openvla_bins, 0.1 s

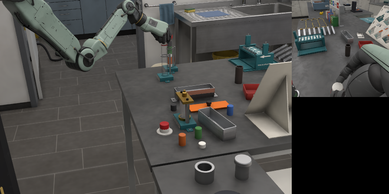R 90 -283 1699, 27 53 80, 91 12 -39, 8, tips 20 38 149, 21 75 150, 8 54 76, -14 52 68. Base. Camera 647, -5 -91 -41

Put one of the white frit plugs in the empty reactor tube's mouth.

128 129 129 128 128 128 0 128 128 128 128 128 128 128 128 128 128 128 128 128 128 128
